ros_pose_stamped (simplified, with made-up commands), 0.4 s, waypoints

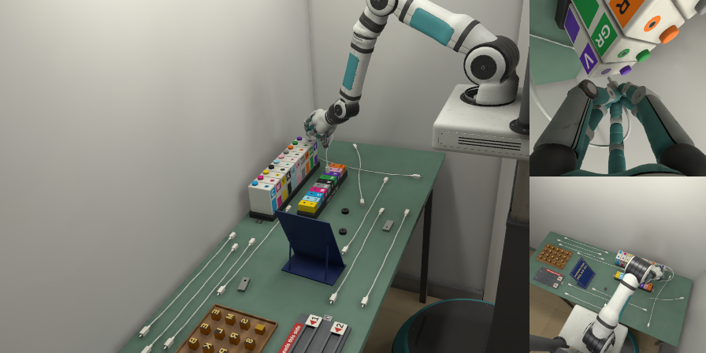R 705 -180 973, 74 -35 -58, 54 -22 81, 4, tips 0 -8 142, 12 -4 150, 9 7 144, -8 7 144, -11 -4 150. Base. Camera -80 1467 1775, 46 -75 -48, -87 -48 -10
pose: {position: {x: 0.7045, y: -0.1802, z: 0.9725}, orientation: {x: 0.744, y: 0.487, z: 0.238, w: 0.391}}
gripper: {position: 0.0039}
thumb: {thumb_x: 0.0000, thumb_y: -0.0082, thumb_z: 0.1415}
index: {index_x: 0.0122, index_y: -0.0039, index_z: 0.1499}
middle: {middle_x: 0.0087, middle_y: 0.0069, middle_z: 0.1443}
ring: {ring_x: -0.0081, ring_y: 0.0067, ring_z: 0.1441}
little: {little_x: -0.0112, little_y: -0.0039, little_z: 0.1502}
base: {forward: 0.0000, left: 0.0000, turn_left: 0.000}

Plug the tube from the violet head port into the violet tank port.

pose: {position: {x: 0.7050, y: -0.1800, z: 0.9657}, orientation: {x: 0.740, y: 0.485, z: 0.243, w: 0.398}}
gripper: {position: 0.0000}
thumb: {thumb_x: 0.0000, thumb_y: -0.0049, thumb_z: 0.1396}
index: {index_x: -0.0148, index_y: 0.0049, index_z: 0.1317}
middle: {middle_x: -0.0027, middle_y: -0.0036, middle_z: 0.1350}
ring: {ring_x: 0.0036, ring_y: -0.0042, ring_z: 0.1340}
little: {little_x: 0.0157, little_y: 0.0050, little_z: 0.1325}
